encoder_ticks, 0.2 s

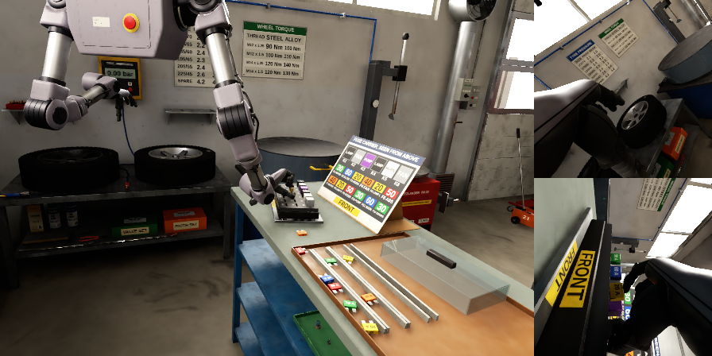R joints -27 21 61 -122 -48 107, 273 -501 73, 31 -85 -43, 92 16 35, 25, tips 16 20 109, 24 76 110, 5 43 74, -11 40 66, -27 37 59. L joints -25 5 135 0 -45 -2, 409 287 310, 47 8 -88, -88 10 -46, 96, tips 15 12 123, 26 -105 124, 5 -106 125, -16 -106 122, -40 -102 103. Torso joints 714. Base. Camera -1001 -590 508, 94 15 -29, 18 -98 5
1739,2284,2747,660,1498,3268,25,16,20,109,24,76,110,5,43,74,-11,40,66,-27,37,59,1763,2103,3584,2045,1537,2021,96,15,12,123,26,-105,124,5,-106,125,-16,-106,122,-40,-102,103,714,0,0,2048

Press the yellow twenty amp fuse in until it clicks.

1736,2281,2739,654,1500,3269,22,16,19,109,24,71,109,5,43,74,-11,40,66,-27,37,60,1761,2108,3586,2045,1537,2026,96,15,12,123,26,-105,124,5,-106,125,-16,-106,122,-40,-102,103,713,0,0,2048
